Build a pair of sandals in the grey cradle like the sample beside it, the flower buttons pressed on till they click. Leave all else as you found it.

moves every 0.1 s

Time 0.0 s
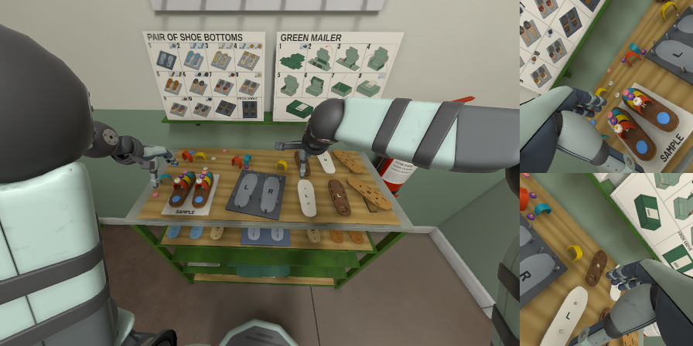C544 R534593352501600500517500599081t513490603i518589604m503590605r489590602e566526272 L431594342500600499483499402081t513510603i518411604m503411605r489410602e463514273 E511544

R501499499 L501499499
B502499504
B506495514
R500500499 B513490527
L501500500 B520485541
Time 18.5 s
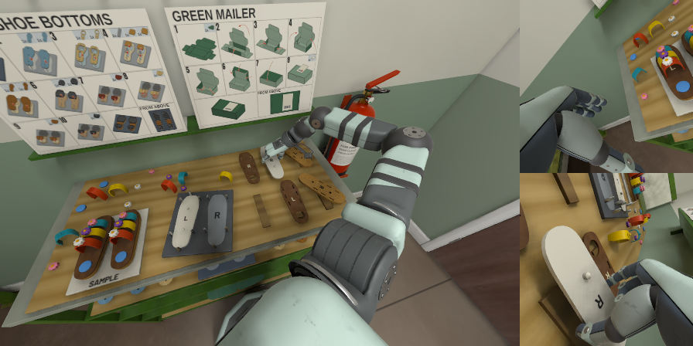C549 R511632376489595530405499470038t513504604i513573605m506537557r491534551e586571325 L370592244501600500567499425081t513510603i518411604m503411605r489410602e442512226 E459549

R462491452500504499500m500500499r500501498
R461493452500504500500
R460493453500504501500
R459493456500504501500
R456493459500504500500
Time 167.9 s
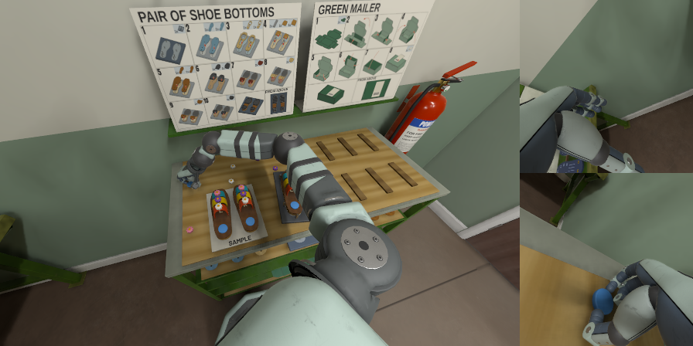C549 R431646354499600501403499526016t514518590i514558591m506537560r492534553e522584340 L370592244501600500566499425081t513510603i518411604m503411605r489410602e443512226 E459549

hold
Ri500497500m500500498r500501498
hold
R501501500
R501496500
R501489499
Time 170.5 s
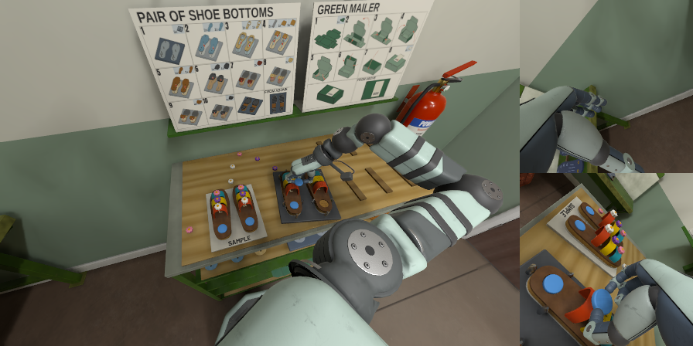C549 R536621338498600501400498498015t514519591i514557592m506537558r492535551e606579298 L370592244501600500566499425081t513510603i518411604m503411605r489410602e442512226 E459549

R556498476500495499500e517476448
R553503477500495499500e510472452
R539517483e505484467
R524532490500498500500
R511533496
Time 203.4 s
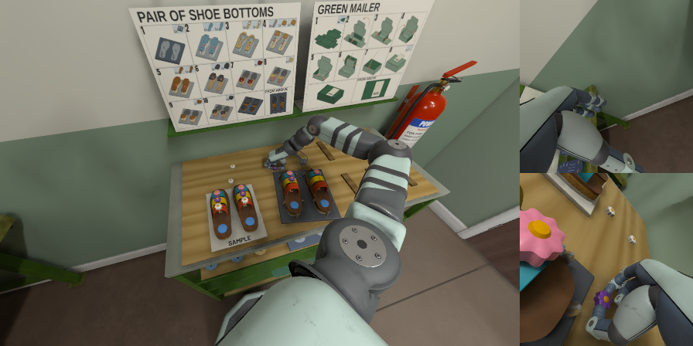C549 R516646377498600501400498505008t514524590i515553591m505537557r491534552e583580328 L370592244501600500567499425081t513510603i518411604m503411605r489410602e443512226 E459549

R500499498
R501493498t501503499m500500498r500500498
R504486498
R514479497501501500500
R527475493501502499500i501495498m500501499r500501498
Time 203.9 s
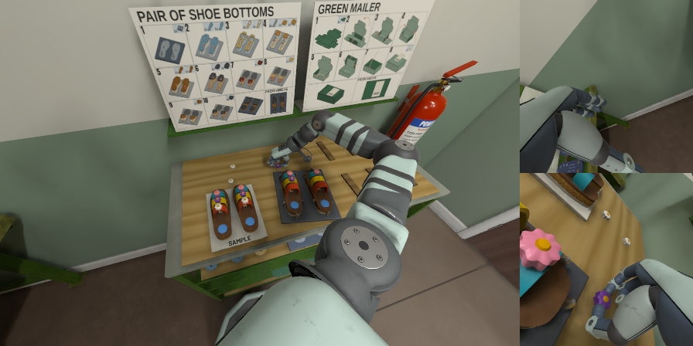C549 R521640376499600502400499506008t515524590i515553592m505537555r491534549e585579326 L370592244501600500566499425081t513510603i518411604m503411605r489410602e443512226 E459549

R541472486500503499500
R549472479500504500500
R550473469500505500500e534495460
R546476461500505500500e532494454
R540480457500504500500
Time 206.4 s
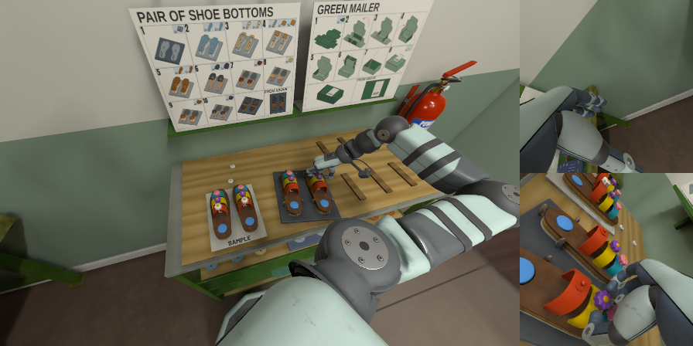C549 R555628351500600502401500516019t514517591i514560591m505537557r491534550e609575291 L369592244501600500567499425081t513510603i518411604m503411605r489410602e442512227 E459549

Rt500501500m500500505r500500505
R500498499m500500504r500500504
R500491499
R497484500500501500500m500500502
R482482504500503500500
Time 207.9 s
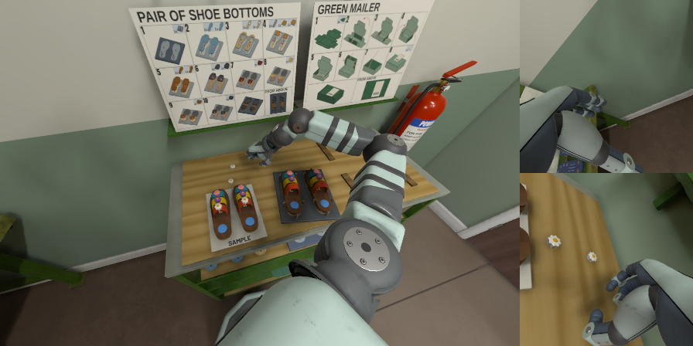C549 R494630371500600501420499560018t514518591i514561592m505537562r491534555e579578330 L370592244501600500567499425081t513510603i518411604m503411605r489410602e443512226 E459549

R441510518501515500500e441509531
R445513517500512500500e441507524
R452516514501509500500e448507516
R470518509501506500500
R488519503
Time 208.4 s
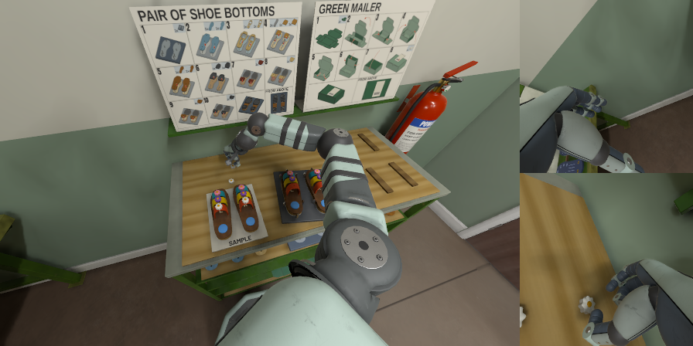C549 R471637379500600502431499573018t514518591i514561592m505537562r491534555e553582341 L370592244501600500567499425081t513510603i518411604m503411605r489410602e444512226 E459549

R499512500
hold
hold
hold
R500504498
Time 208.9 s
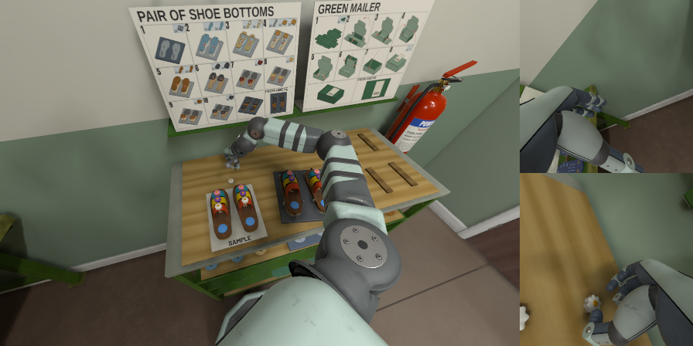C549 R470641379500600502431498573018t514518591i514561592m505537562r491534555e552583341 L370592244501600500566499425081t513510603i518411604m503411605r489410602e443512226 E459549

R501509498
R501511498
R501510499500499501500
R500506499
R500502499500500500500
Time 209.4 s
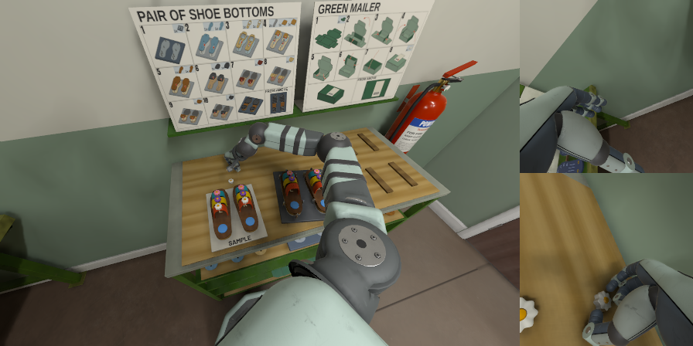C549 R470645379499600502431498572018t514518591i514561591m505537562r491534555e553585341 L370592244501600500566499425081t513510603i518411604m503411605r489410602e443512226 E459549

hold
Rt500502500i500498500
Rt500505500i500495500
hold
Ri501495500
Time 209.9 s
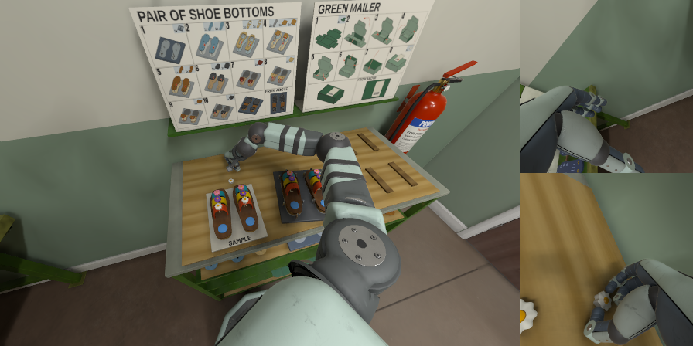C549 R470645379499600502431498573013t514521591i514557591m505537562r491534555e553585341 L370592244501600500566499425081t513510603i518411604m503411605r489410602e443512226 E459549

Ri501495500
Rt501502500i501495500
Rt500502500i500495500
Rt500499500i500499500
Rt500502499i500498499m500500498r500500499
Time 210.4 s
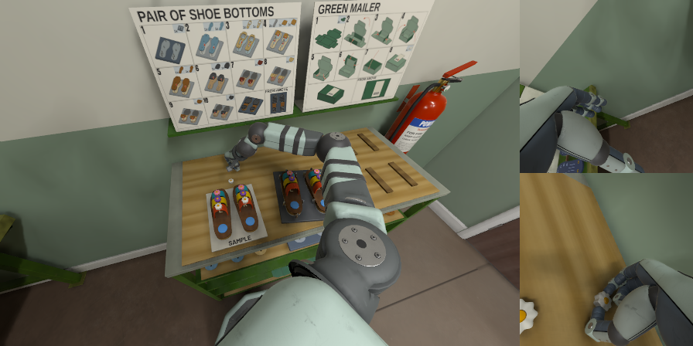C549 R470645379499600502431498573010t514522591i515553591m505537562r491534555e553585341 L370592244501600500567499425081t513510603i518411604m503411605r489410602e443512226 E459549

Rt501503499m500500497r500500497
Rt501505499i501496499
Rm500500497
Rm500500497r500500498
hold
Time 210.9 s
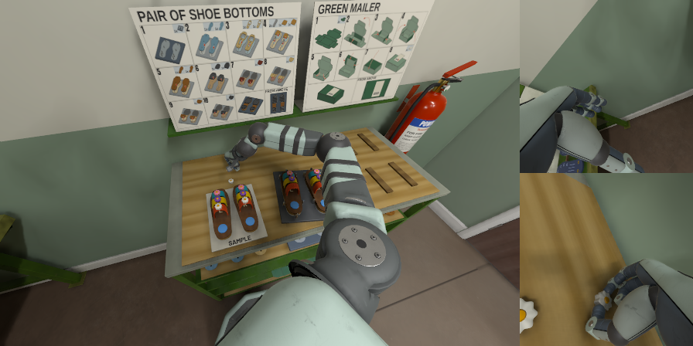C549 R470645379499600502431498573009t515524590i515553591m505537558r491534552e553585341 L370592244501600500567499425081t513510603i518411604m503411605r489410602e443512226 E459549

hold
R501495498m500500497r500500498
R503489497
R512482491500498500500t500502499r500501498
R523480483500496500500t500501499i500497499
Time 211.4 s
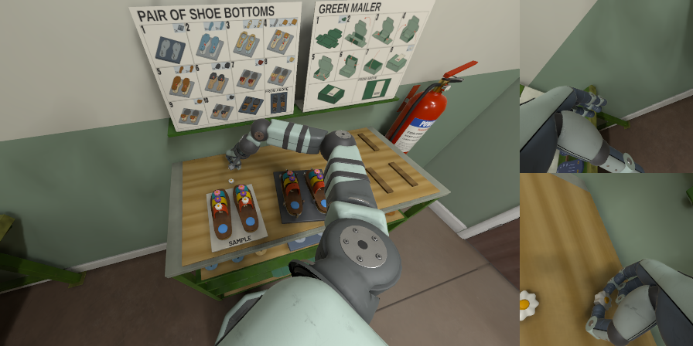C549 R474641376500600502430499571009t515524591i515553592m505537555r491535549e556583340 L370592244501600500566499425081t513510603i518411604m503411605r489410602e444512226 E459549

R536479475500490500500m500500501r500501500
R544480470500485500500m500500502r500500501
R549481467500482500500
R549481466500482500500
R549481466500482500500i501496498
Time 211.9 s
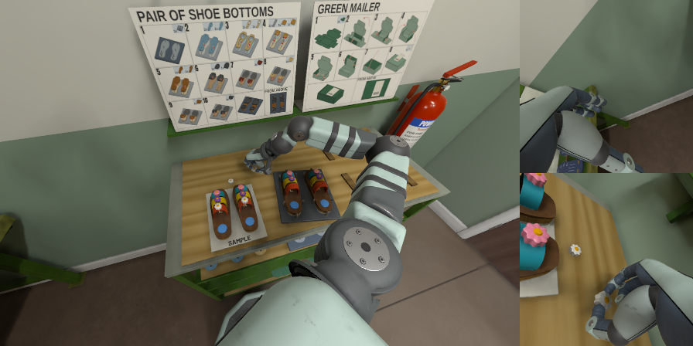C549 R498631361499600502413498549009t515524590i515553592m505537556r491535550e581578329 L370592244501600500566499425081t513510603i518411604m503411605r489410602e443512226 E459549

R549481466500481500500t500502499
R549481466499481500500i501495498m500500499e541495457
R550481467499481500500t499503499r500500499
R547483468500484500500m500500498
R540486471500487500500
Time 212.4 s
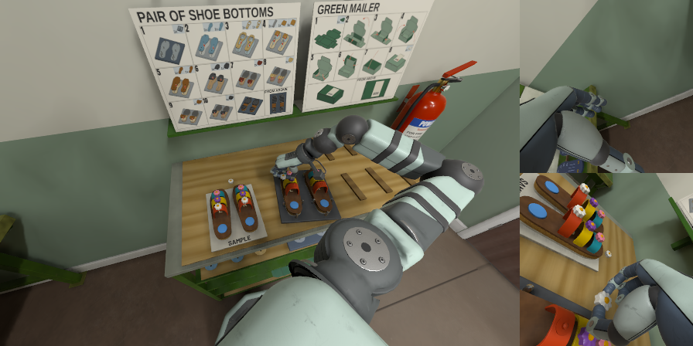C549 R523622345498600502402498520009t514524591i515553592m505537555r491535549e602576307 L370592244501600500566499425081t513510603i518411604m503411605r489410602e442512226 E459549

R528494478t500503499r500501499
R517502487499497500500
R508504494t500502499
Rt500501499i500497498m500500501
Rr500499501
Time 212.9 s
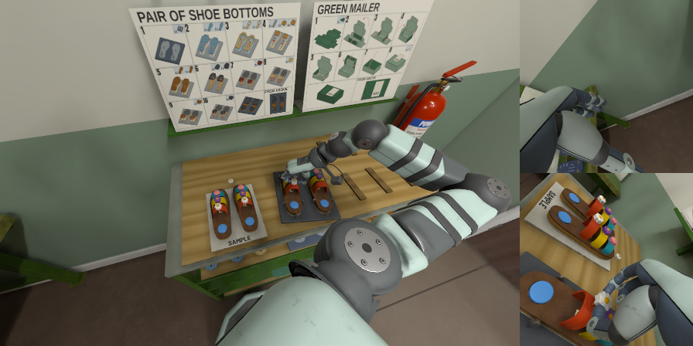C549 R530622340498600501401498515009t514524591i515553592m505537555r491536548e607577297 L369592245501600500566499425081t513510603i518411604m503411605r489410602e442512226 E459549

Rm500500502r500499502
hold
R500502498
R501505498
R501507498
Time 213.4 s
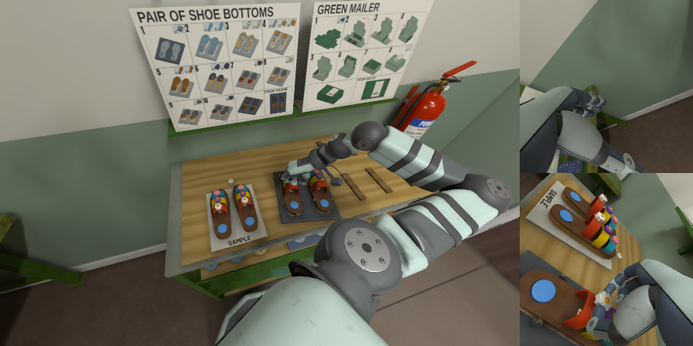C549 R530624340498600501401498515009t514524590i515553591m505537556r491535550e607577297 L370592244501600500567499425081t513510603i518411604m503411605r489410602e442512226 E459549

R500506498i500497499
R500504498t500501500i500499500
R500502499t500499500i500501500
hold
Rt500499500i500501500
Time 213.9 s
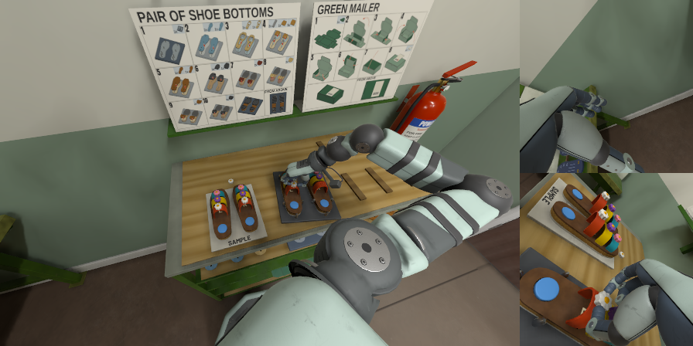C549 R530626340498600501401498515011t514522591i515555592m505537556r491535550e607577297 L370592245501600500566499425081t513510603i518411604m503411605r489410602e442512226 E459549

Rt500498500i500501500
Rt500496500i500503500
Rt499494500i499506500m500500502r500500501
Rt500496500m500500504r500499503
Rt500499500m500500504r500499504
Rm500500504
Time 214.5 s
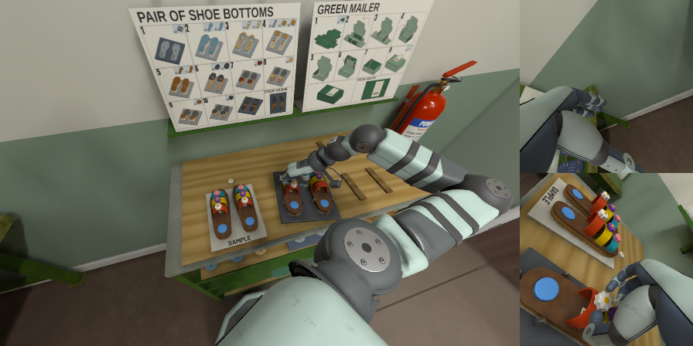C549 R530626340498600501401498515019t513517591i514561592m505537560r491534553e607577297 L370592245501600500566499425081t513510603i518411604m503411605r489410602e442512226 E459549

R500498498r500500502
R500492498
R498486499r500500501
R488484505500499500500
R476486510
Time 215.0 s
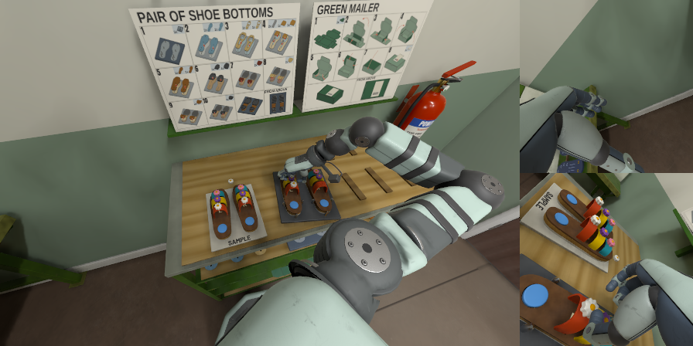C549 R526621342498600501401498514018t514518591i514561592m505537562r491534555e605577300 L369592245501600500567499425081t513510603i518411604m503411605r489410602e442512227 E459549

R462496513500498500500
R451507513500496499500
R447514513500496499500
R446515514501496500500
R447514514501496501500
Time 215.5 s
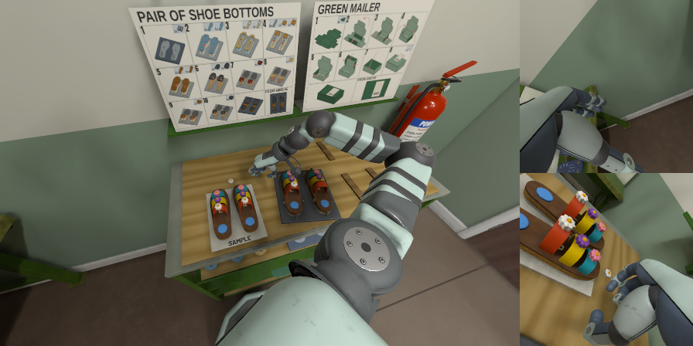C549 R501625349499600501400499508018t514518591i514561592m505537562r491534555e590577322 L370592244501600500567499425081t513510603i518411604m503411605r489410602e443512226 E459549

R448514514501496500500
R448515515501496500500
R448515516501496500500e449510528
R454518514500497500500
R463521510500497500500
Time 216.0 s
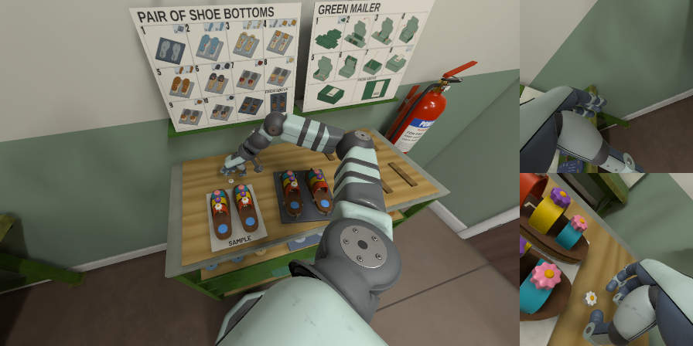C549 R475635357499600500400499501018t514518591i514561592m505537562r491534555e565581337 L370592244501600500567499425081t513510603i518411604m503411605r489410602e443512226 E459549

R479520505
R493517501
R500510499
hold
hold
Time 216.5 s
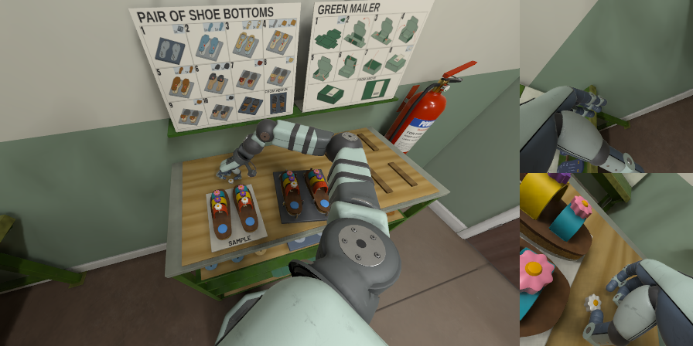C549 R471641358499600501400499500018t514518591i514561592m505537562r491534555e559584339 L370592244501600500567499425081t513510603i518411604m503411605r489410602e443512226 E459549

hold
R500504499
R500508499500501500500
R501511499
R500510499
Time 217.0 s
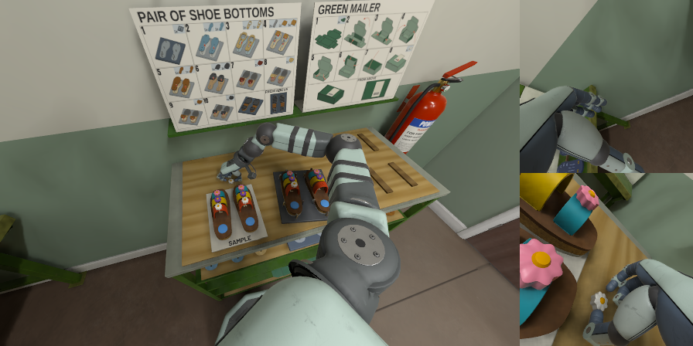C549 R471645358499600501400499501018t514518591i514561592m505537562r491534555e559585339 L370592244501600500566499425081t513510603i518411604m503411605r489410602e443512226 E459549

R500506499
hold
Ri500501500
Rt500502500i500499500
Rt501505500i501495500
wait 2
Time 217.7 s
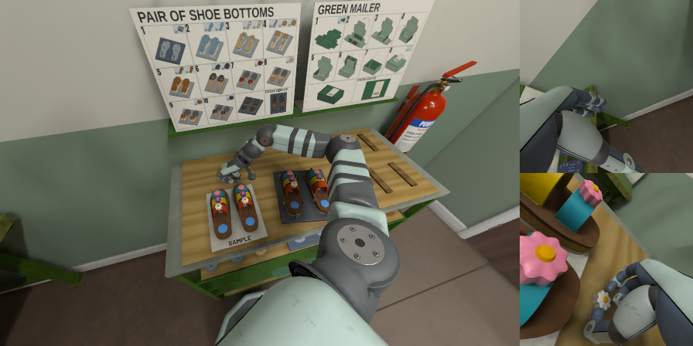C549 R471646359499600501400499501013t514521591i514557591m505537562r491534555e559585339 L370592244501600500567499425081t513510603i518411604m503411605r489410602e443512226 E459549

Ri500496501
Rt500502500i500496501
Rt500502500i500495500
Rt500499500i500499500
Rt500501499i500498499m500500499r500500499
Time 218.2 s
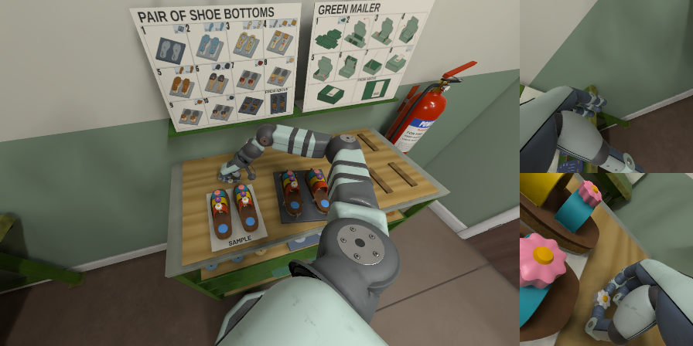C549 R470645359499600501400499501010t514523591i515554592m505537562r491534555e559585339 L370592244501600500566499425081t513510603i518411604m503411605r489410602e443512226 E459549

Rt500503498i500497498m500500497r500500497
hold
Rt501504499i501496499m500500497
Rt500501500i500497500m500500497r500500498
Ri500498500r500500498
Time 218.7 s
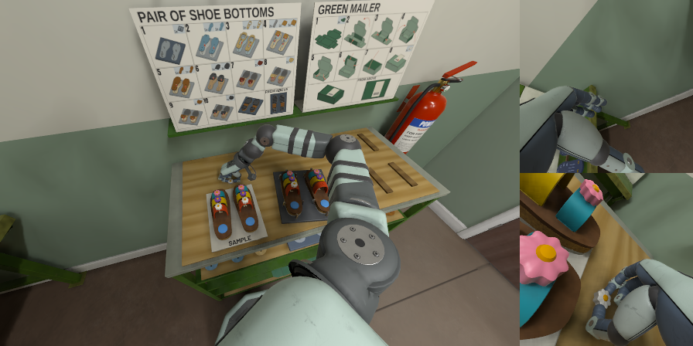C549 R471646358499600501400499501009t514524590i515553591m505537558r491534552e559585339 L370592244501600500567499425081t513510603i518411604m503411605r489410602e443512226 E459549

Ri500497500r500501498
R501499498t500502499m500500499
R500494498t501503499i501496499m500500499r500501499
R501488499i501495499m500500498r500501498
R507480500t500502499i500496498r500500499
